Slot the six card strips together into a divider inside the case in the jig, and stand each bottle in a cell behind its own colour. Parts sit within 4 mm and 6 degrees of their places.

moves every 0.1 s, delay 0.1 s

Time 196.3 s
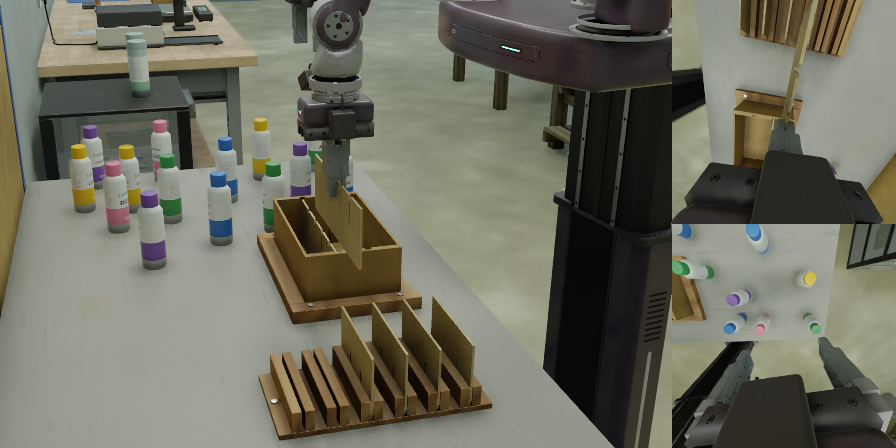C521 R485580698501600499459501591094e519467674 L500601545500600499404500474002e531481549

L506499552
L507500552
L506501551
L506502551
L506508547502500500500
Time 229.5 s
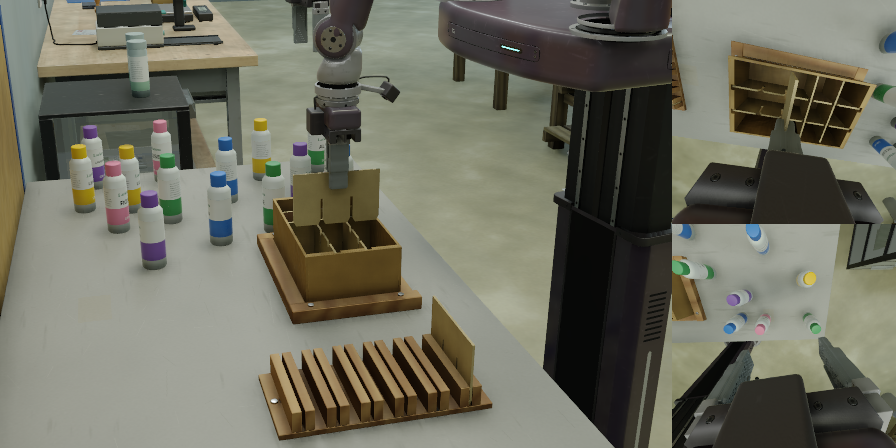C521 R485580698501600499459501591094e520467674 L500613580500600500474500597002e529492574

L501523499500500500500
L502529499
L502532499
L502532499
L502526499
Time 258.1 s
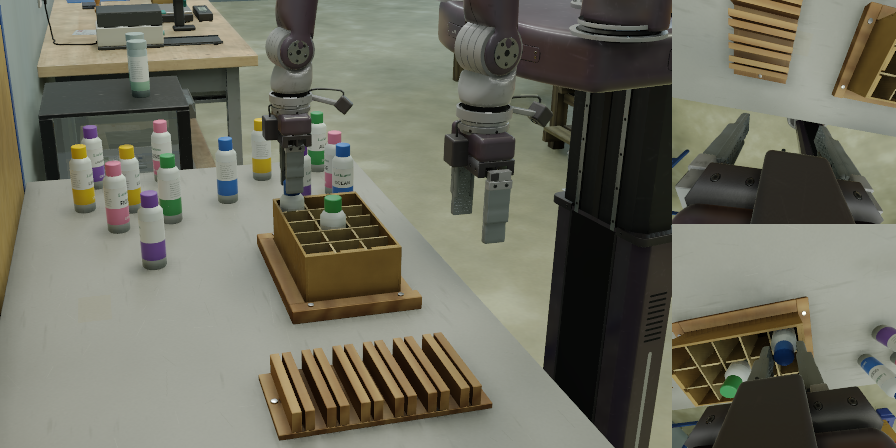C521 R481620606500600499474501597035e500497616 L546606524500600500473500596094e553479529

R506479515
R511485528
R515490539501500500512
R517495546
R518498548e501494532
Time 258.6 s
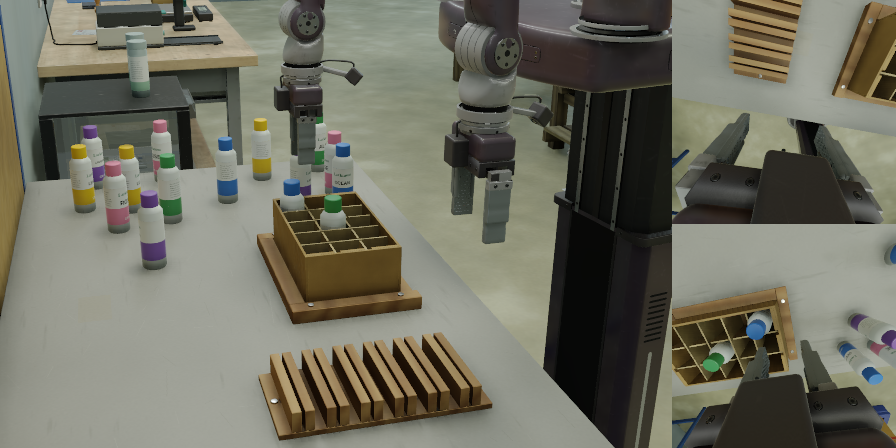C521 R486612620500600500474500597047e502487625 L546606524500600500473500596094e553479529

R518500548e507498535 Le499500501
R518500548
R519500549
R518500549
R517501547
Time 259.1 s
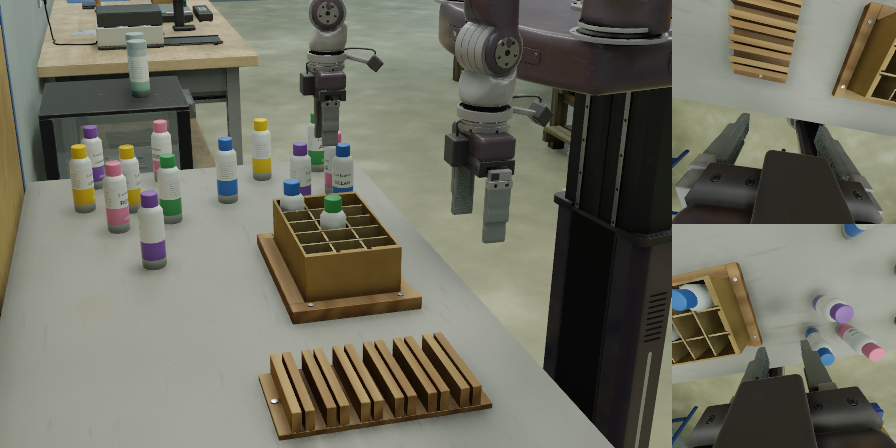C521 R496612646500600500474500597047e503485644 L546606524500600500473500596094e553479529

R515501544
R512502534
R508503523
R503502512
Re532506491
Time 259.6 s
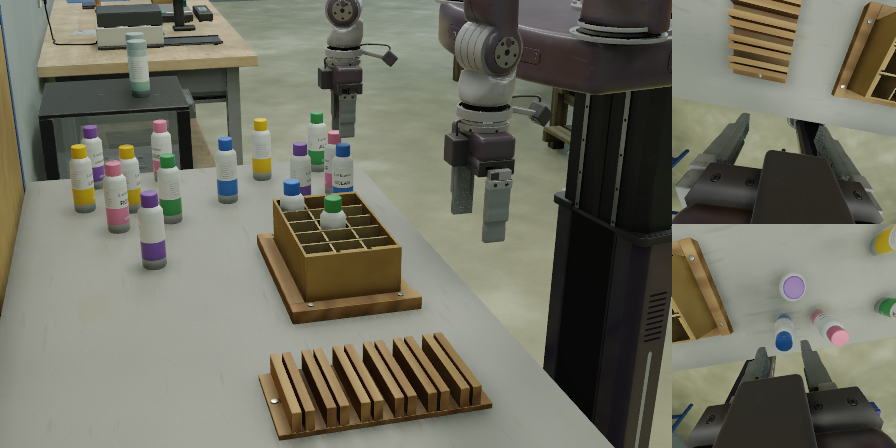C521 R502614663500600499474501597047e507486662 L546606525500600500473500596094e553479529

R499499501501500500500e530504489
Re528504489
R501499500e523504492
Re520504493
Re520504493
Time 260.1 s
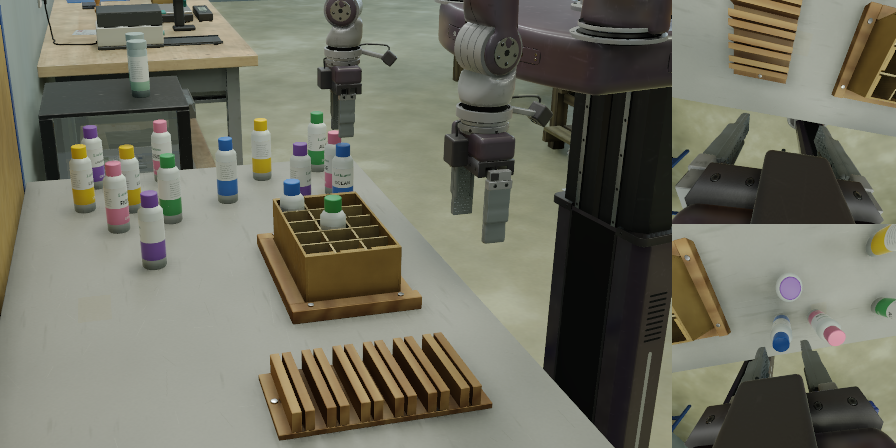C521 R502614664500600500474500597047e510487661 L546606524500600500473500596094e553479529

Re519504493
hold
hold
R502507498
R503515496
R502518496
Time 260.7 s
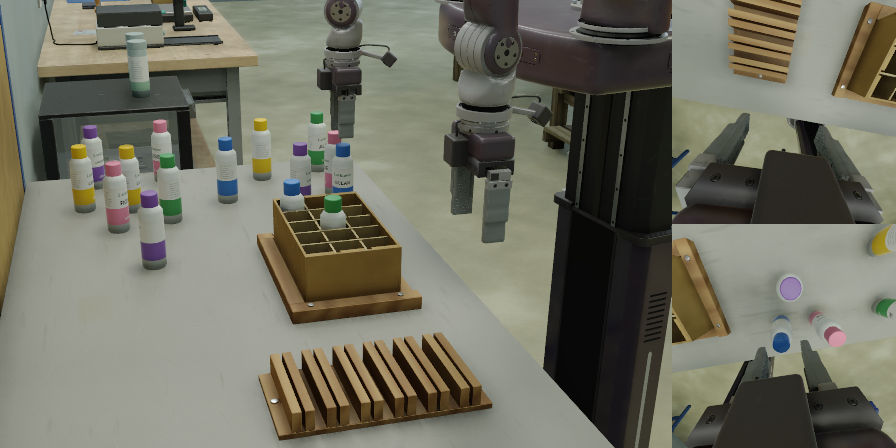C521 R502615663500600500474500597047e510488661 L546606524500600500473500596094e553479529

R501517498500500500500
R501513500
R501508501
R501504500
hold
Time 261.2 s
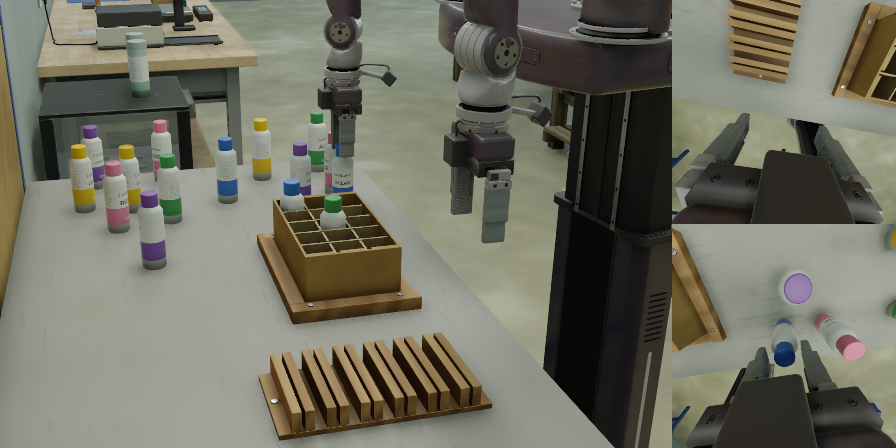C521 R502623663501600500474501596047e509496661 L546606524500600500473500596094e553479529

hold
R501499500500500500460
R501499500500500500460
R501499501500500500468
hold
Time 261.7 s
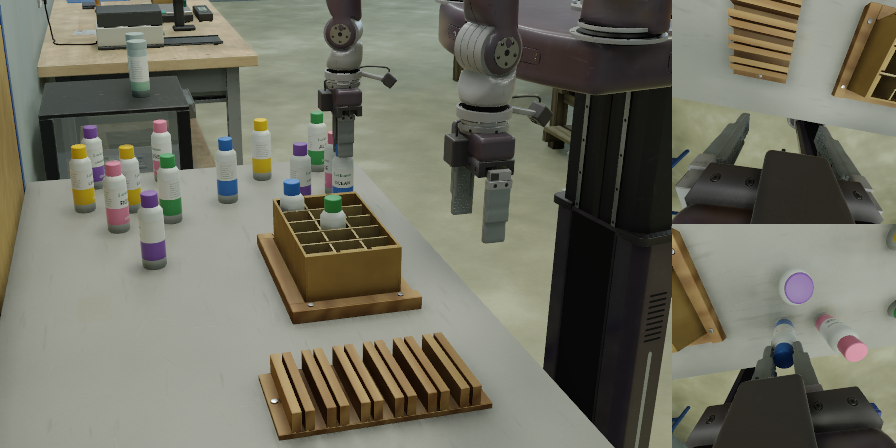C521 R502624662501600500474501597027e509497661 L546606524500600500473500596094e553479529

R501497500
R501487499
R501475499
R502462494
R502454487
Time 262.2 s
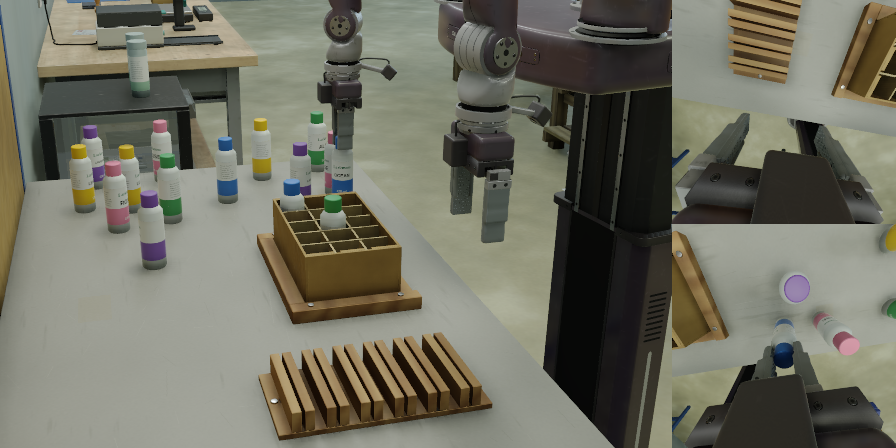C521 R502618662501600500474500597027e510492660 L546606524500600500473500596094e553479529

R502455476500500501500
R502461465
R502471455 L501500500
R502481449
R502489445
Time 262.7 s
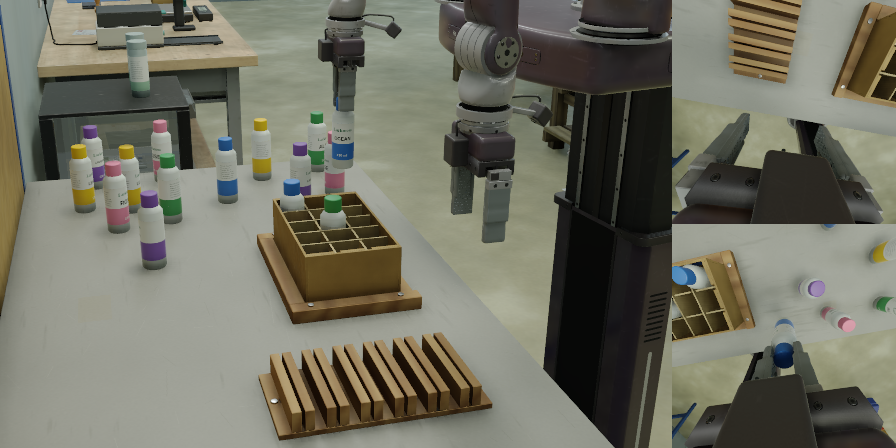C521 R503597648499600501474499597027e519472647 L546606524500600500473500596094e553479529

R503495444498499500500
R503499445
R503502448
R502504459
R502504472
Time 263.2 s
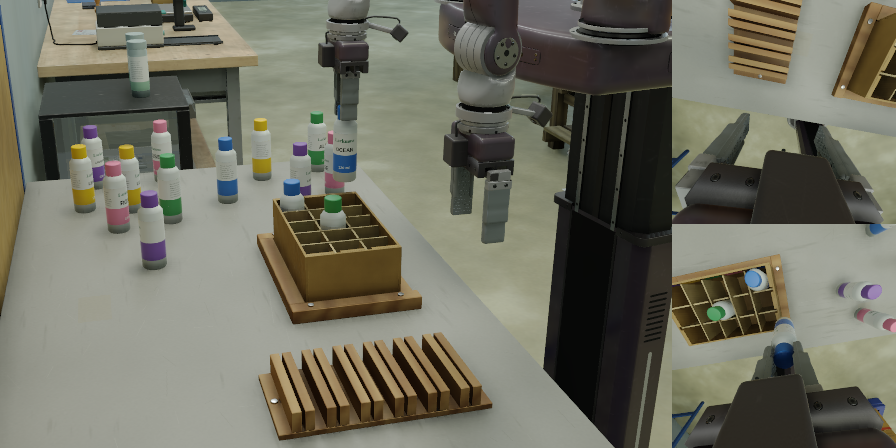C521 R504595619499600501473499596027e522471628 L546606524500600500473500596094e553479529

R502503487
R501501497
hold
hold
hold
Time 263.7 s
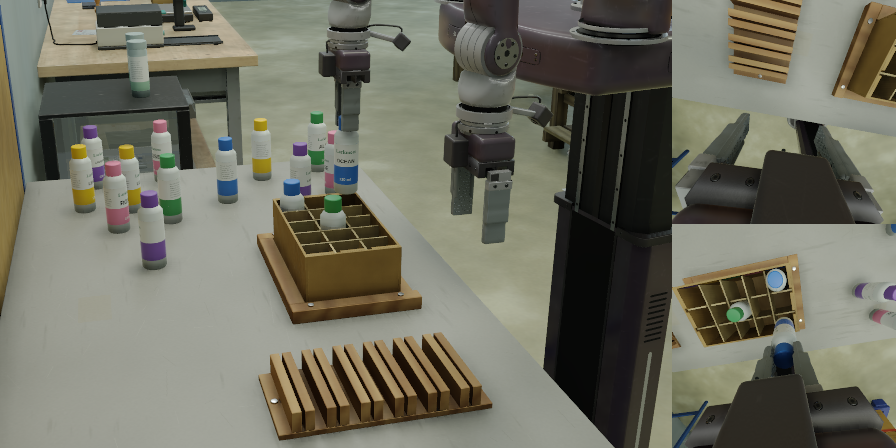C521 R504597612499600500473500596027e522472623 L546606524500600500473500596094e553479529

R501499500
hold
hold
R501506503499500499500
R502513504
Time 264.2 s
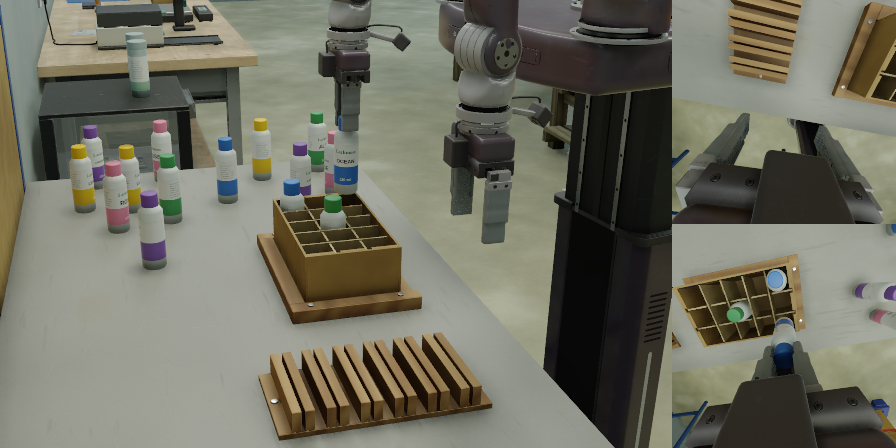C521 R504597612500600500473500596027e522472623 L546606524500600500473500596094e553479529

R501515503
R501515501
R501521501
R501528501
R502532501
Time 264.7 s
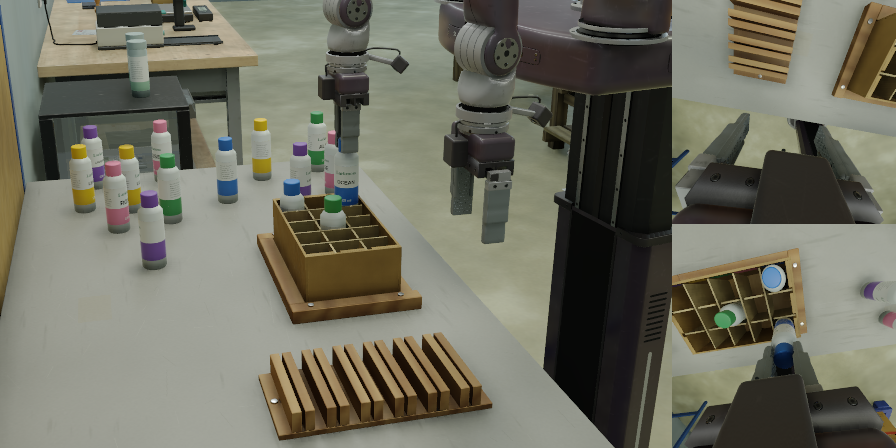C521 R504608612501600499473501596027e517480621 L546606524500600500473500596094e553479529

R502532501
R501524501
R501515501
R501508500
R501504500
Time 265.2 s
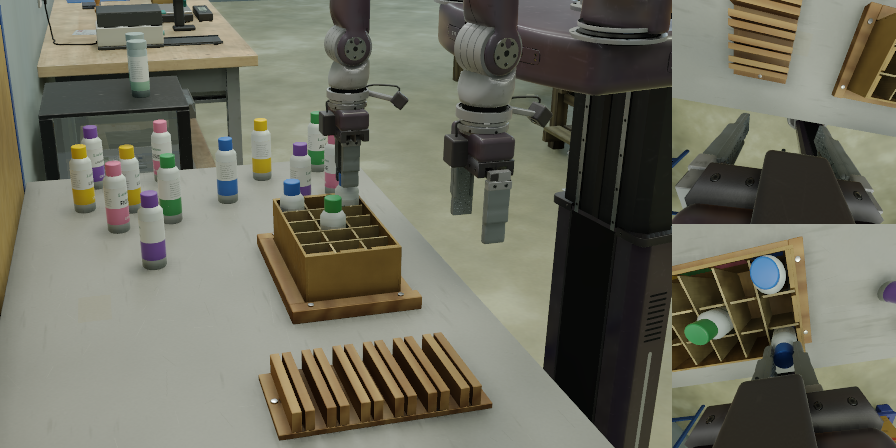C521 R504622613500600499473501596027e514495620 L546606524500600500473500596094e553479529

hold
hold
hold
R501500501500500500510
R501500501500500500508
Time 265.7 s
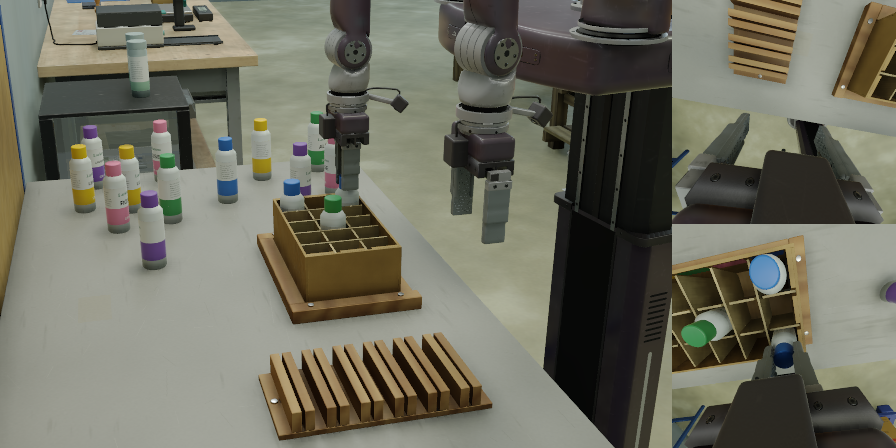C521 R504623612500600499473501596028e514496619 L546606524500600500473500596094e553479529

hold
hold
R501498500
R501489500
R500480502
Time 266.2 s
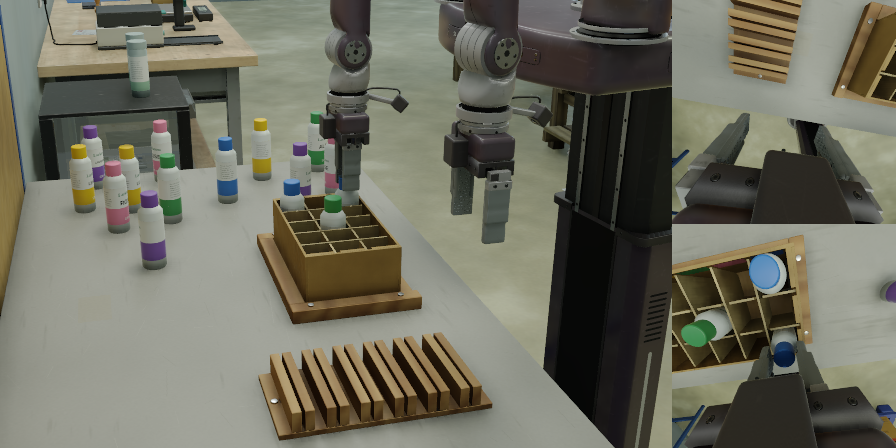C521 R504622612500600499473501596035e514496619 L546606524500600500473500596094e553479529

R498474508
R495472515
R490476527501500500500
R486482538501501500512
R483488545
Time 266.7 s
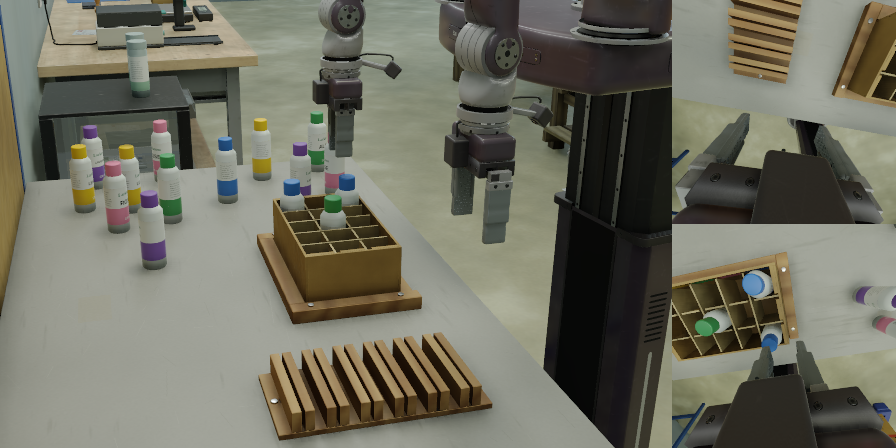C521 R500609621500600499473501596040e515484626 L546606524500600500473500596094e553479529

R482492547501500500500
R482495548
R482498549e484499533 Le502500501
R482501549
R483503548
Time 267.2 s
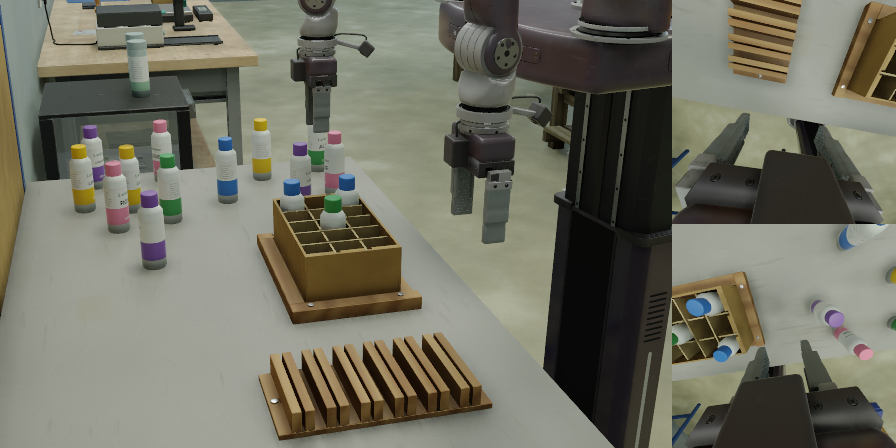C521 R490606645500600499474501596047e509481644 L546606524500600500473500596094e553479529

R484508545
R486512540502500500500
R491516527
R496516515
R499510506
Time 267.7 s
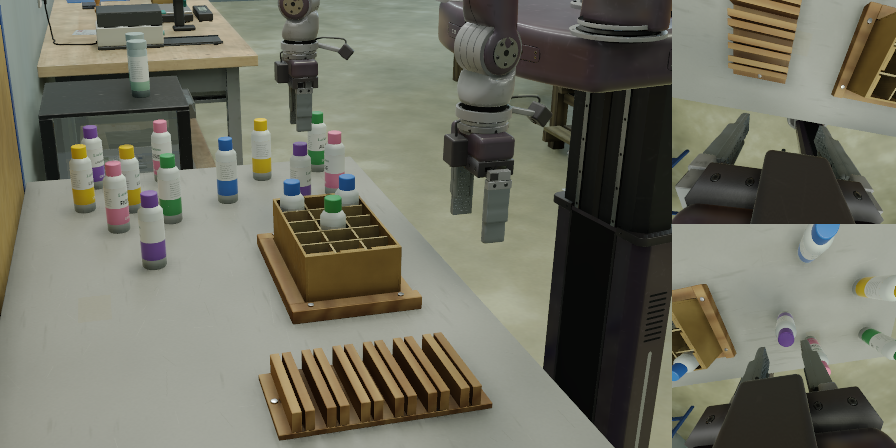C521 R482612664501600499474501596047e503487659 L546606525500600500473500596094e553479529

hold
hold
hold
hold
hold
R501507499
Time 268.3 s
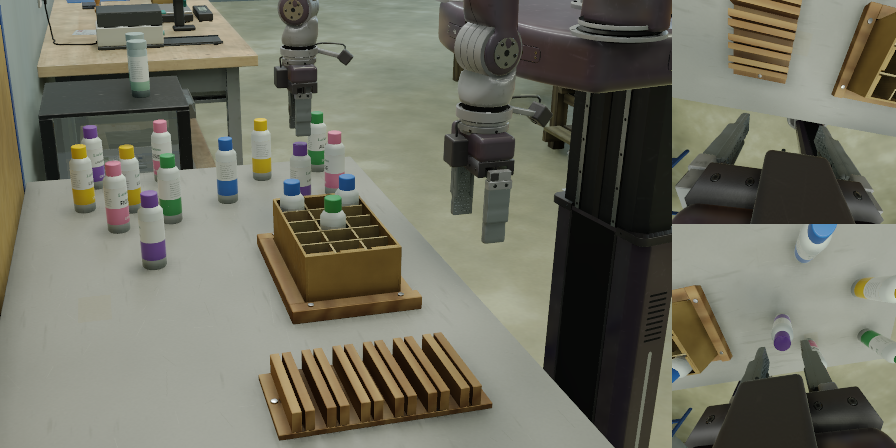C521 R482614665500600500474500596047e502490660 L546606524500600500473500596094e553479529

R502515498
R502519498
R501518499
R501513500
R501508500
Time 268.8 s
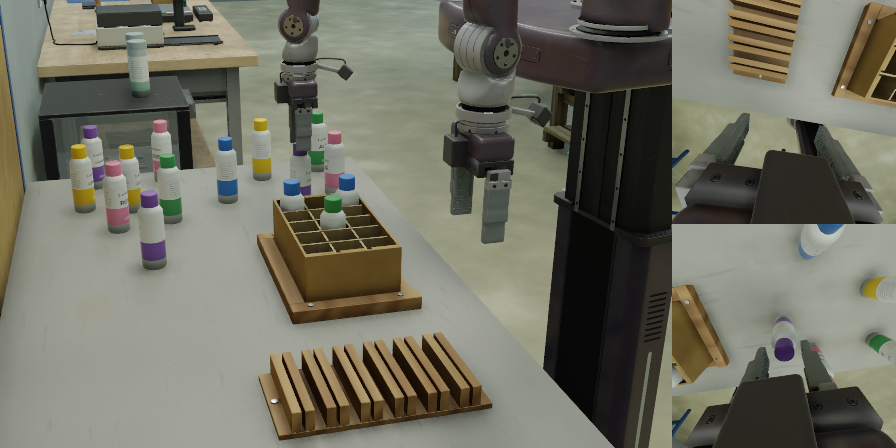C521 R482622664501600500474500596047e499497660 L546606524500600500473500596094e553479529

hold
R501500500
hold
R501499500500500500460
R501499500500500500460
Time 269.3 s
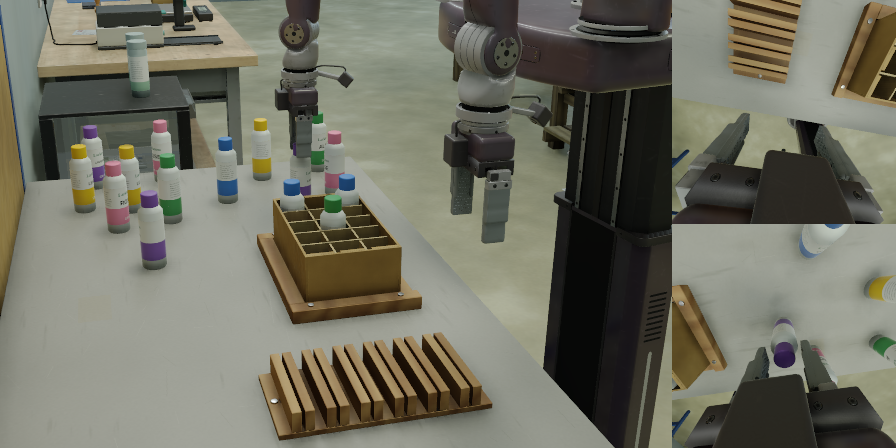C521 R482624664500600500474500596047e499499660 L546606524500600500473500596094e553479529

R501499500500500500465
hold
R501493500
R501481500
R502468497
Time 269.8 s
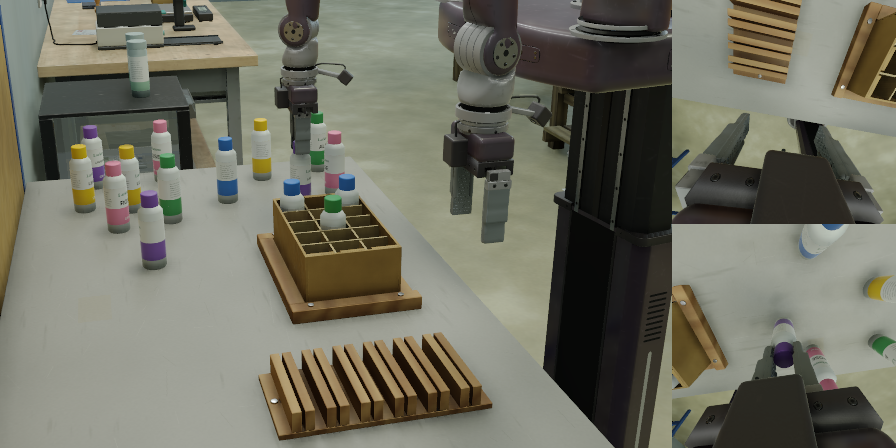C521 R482622664501600500474500596027e499498660 L546606524500600500473500596094e553479529

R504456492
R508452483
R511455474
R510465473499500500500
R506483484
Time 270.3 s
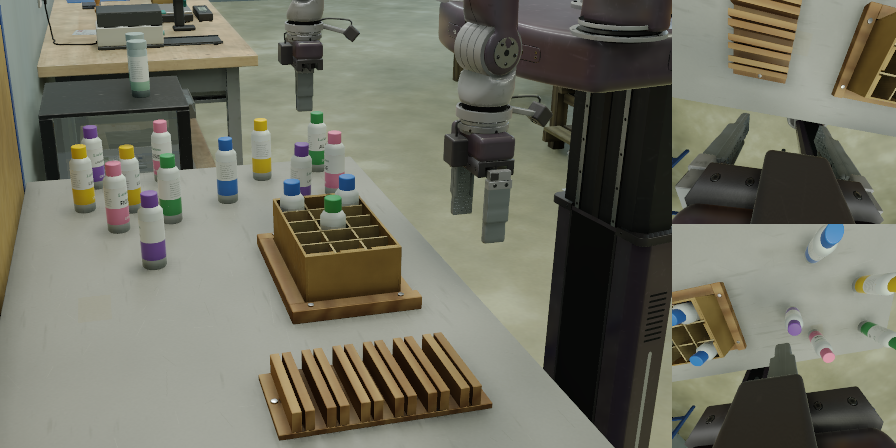C521 R485599656500600501474499596000e509478654 L546606524500600500473500596094e553479529

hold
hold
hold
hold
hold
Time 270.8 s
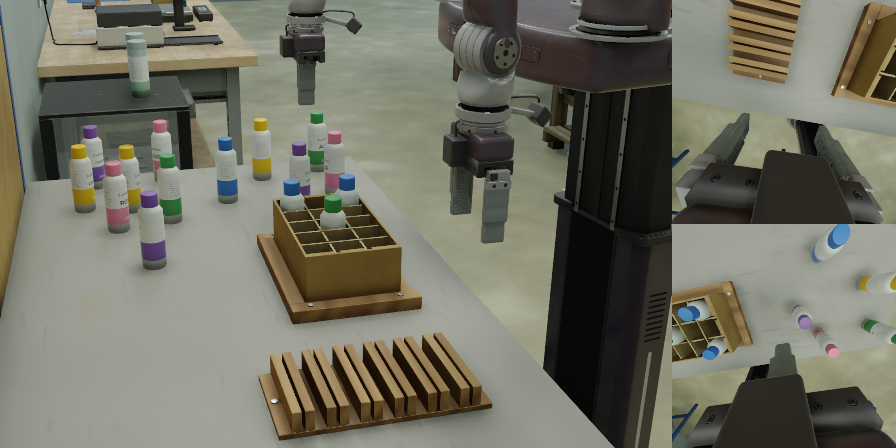C521 R485597654500600500474500596000e511475651 L546606524500600500473500596094e553479529

R500507506500500500540
R497517513500500500540
R493526519500500500540
R492531523500500500513
R493528521501500501500
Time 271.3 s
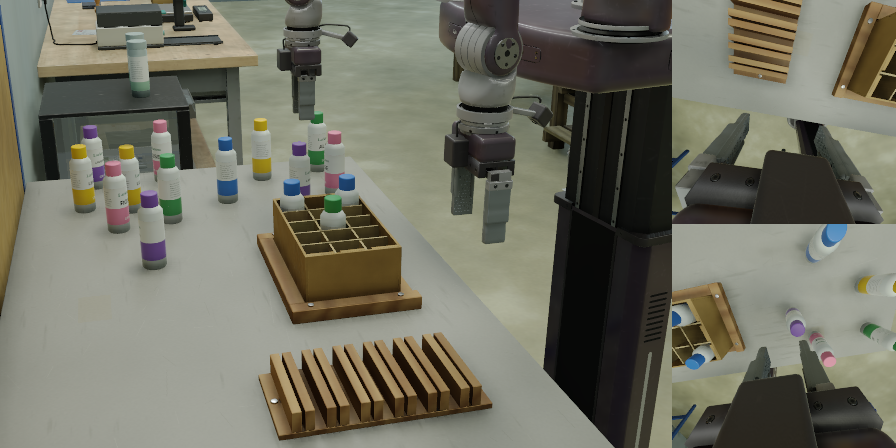C521 R483606660501600499474501596047e507481655 L546606524500600500473500596094e553479529

R496519515501500501500
R499509507
hold
hold
hold
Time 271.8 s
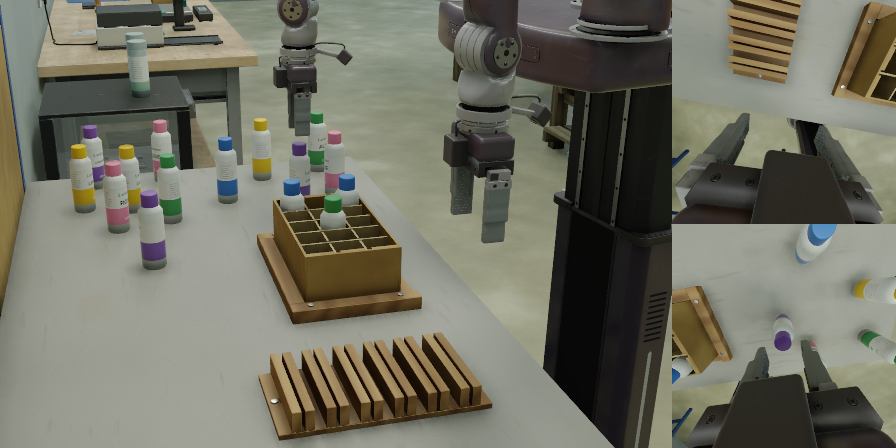C521 R481614665500600500474500596047e502490660 L546606525500600500473500596094e553479529

hold
hold
R501507500
R501515499500500499500
R501519499
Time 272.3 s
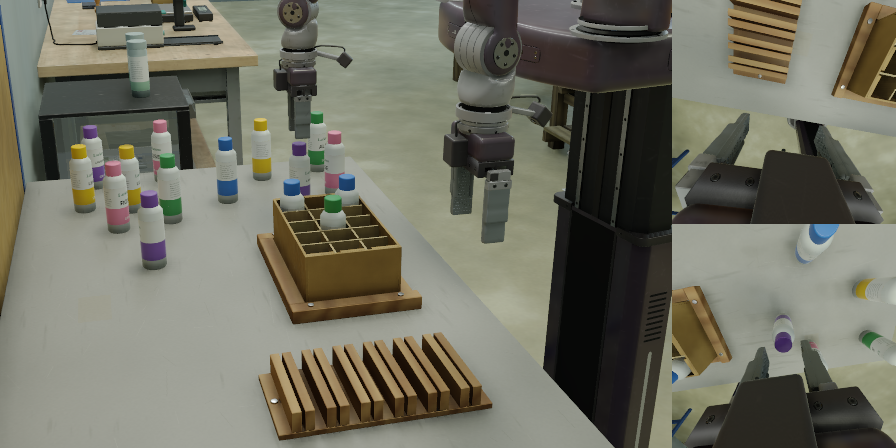C521 R481616665500600500474500596047e502491660 L546606524500600500473500596094e553479529

R501518500
R501514500
R501508500
R502503500
hold
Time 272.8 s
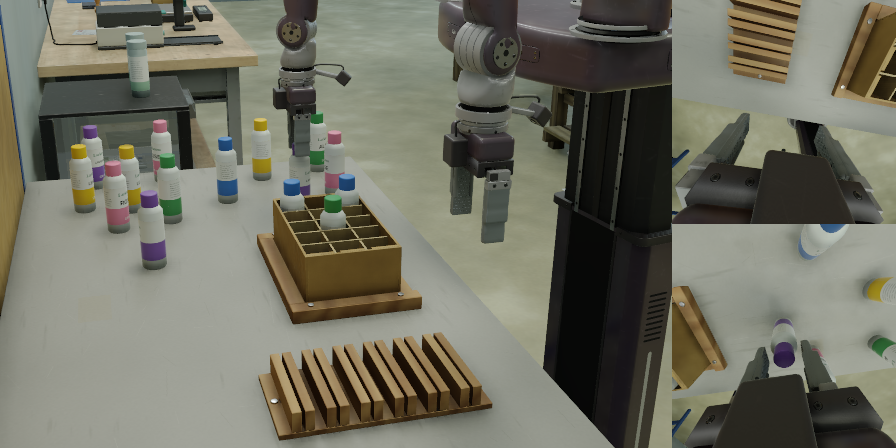C521 R481624664501600500474500596047e498498661 L546606524500600500473500596094e553479529

hold
R500499500500500501460
R500499500500500501460
R501499500500500500460
R502499500500500500490
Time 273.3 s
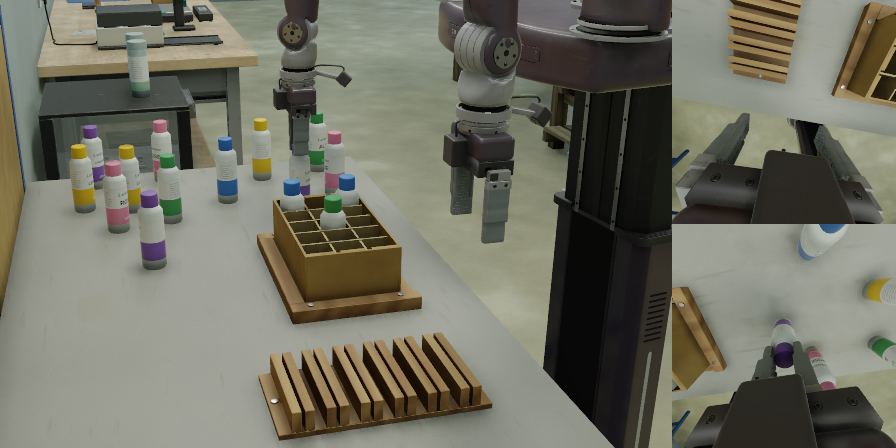C521 R481624665500600500474500596027e498499661 L546606524500600500473500596094e553479529

R502497499500500500490
R502487499500500500490
R501475499
R503462495
R505453488
